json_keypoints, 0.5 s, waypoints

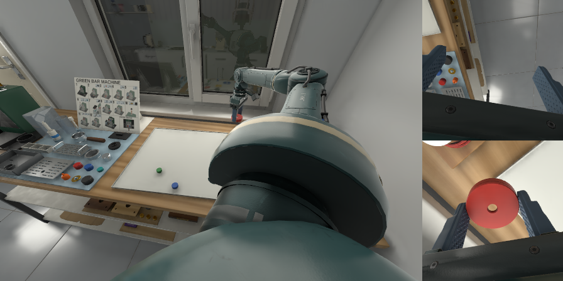R 283 -715 130, 0 0 -100, 5 100 0, 60. L 480 31 352, 0 0 -100, 0 100 0, 110. Base. Head -60 40. Camera 72 -74 517, 38 -66 -64, -87 -50 0
{"right": {"points": [283.1, -714.9, 249.6, 281.2, -755.3, 129.8, 285.0, -675.2, 129.5]}, "left": {"points": [479.7, 31.4, 471.7, 479.7, 96.3, 351.6, 479.7, -33.7, 351.7]}, "base": [0.0, 0.0, 0.000], "head": [-1.046, 0.699]}

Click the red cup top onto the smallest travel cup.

{"right": {"points": [199.3, -747.8, 252.2, 195.6, -783.3, 132.5, 202.3, -714.3, 131.9]}, "left": {"points": [479.6, 31.4, 471.7, 479.6, 96.3, 351.7, 479.6, -33.7, 351.7]}, "base": [0.0, 0.1, 0.000]}
